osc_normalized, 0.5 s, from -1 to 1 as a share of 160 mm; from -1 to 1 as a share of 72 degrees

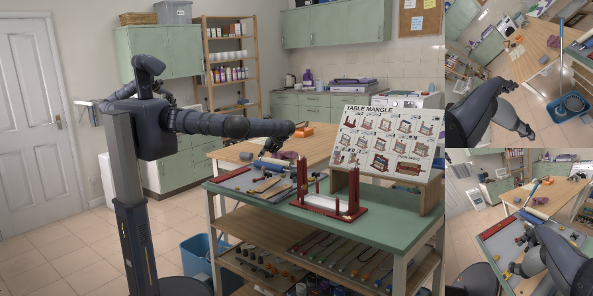R 398 -394 213, -35 55 -76, 87 49 -4, 26, tips 15 19 124, 15 75 125, 6 44 74, -10 40 66, -22 39 59. L 409 346 390, 0 1 -100, -100 0 0, 96, tips 15 12 123, 21 -106 124, 4 -106 125, -13 -107 122, -28 -104 102. Base. Camera -860 -1478 701, 66 71 -26, 71 -69 -8

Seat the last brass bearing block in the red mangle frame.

[-0.064, 0.093, -0.230, 0.015, 0.000, 0.270, 0.48, 0.000, 0.000, 0.000, 0.000, 0.000, 0.000, 0.000, 0.000, 0.000, 0.000, 0.000, 0.000, 0.000, 0.000, 0.000, 0.000, 0.000, 0.000, 0.000, 0.000, 0.000, -1.00, 0.000, 0.000, 0.000, 0.000, 0.000, 0.000, 0.000, 0.000, 0.000, 0.000, 0.000, 0.000, 0.000, 0.000, 0.000, 0.000, 0.000, 0.000]
